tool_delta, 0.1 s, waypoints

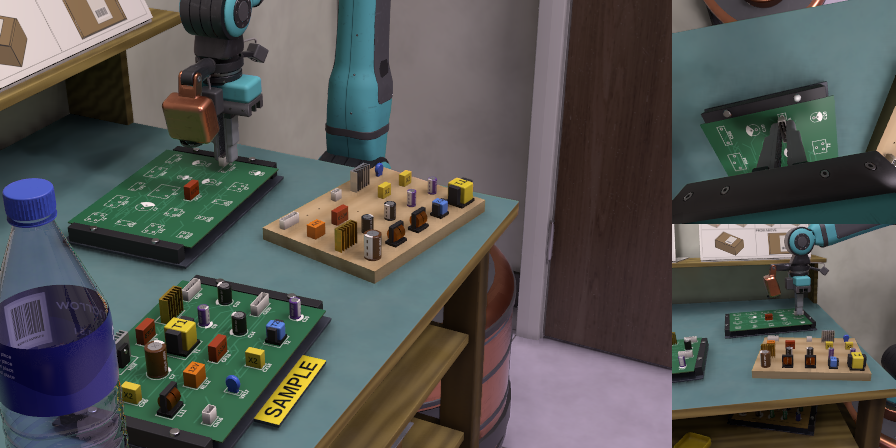R -176 686 1542, 0 100 0, 92 0 -39, 8. Camera 1582, -1 46 89, 100 2 0

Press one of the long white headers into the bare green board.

R500500513500500501492
